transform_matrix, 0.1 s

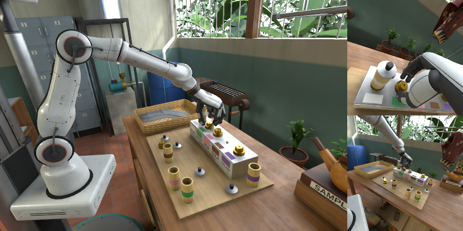R 666 284 132, 0 6 -100, 100 2 0, 39, tips 21 36 177, 34 97 179, 9 97 178, -14 58 89, -30 56 79. Base. Camera 518 -566 568, -3 91 -42, 100 0 -7
matrix: -0.024 1.000 -0.004 0.666 0.998 0.024 0.065 0.284 0.065 -0.002 -0.998 0.132; gripper: 0.039; thumb: 0.021 0.036 0.177; index: 0.034 0.097 0.179; middle: 0.009 0.097 0.178; ring: -0.014 0.058 0.089; little: -0.030 0.056 0.079
base: 0.000 0.000 0.000

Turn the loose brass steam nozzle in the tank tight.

matrix: -0.198 0.980 -0.013 0.667 0.978 0.198 0.069 0.282 0.071 0.002 -0.998 0.133; index: 0.033 0.097 0.179; middle: 0.009 0.096 0.179; ring: -0.014 0.059 0.091; little: -0.030 0.056 0.081
